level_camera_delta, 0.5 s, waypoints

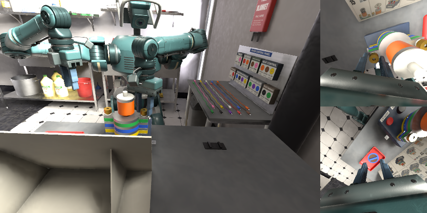R -311 194 528, 0 100 0, 84 0 -55, 37. L -44 261 483, -1 100 0, -87 -1 49, 34. Base. Camera 1253, 2 45 89, 100 -5 0

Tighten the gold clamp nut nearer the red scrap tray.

R537508486500495500500 L515472505500499500500 B500500500
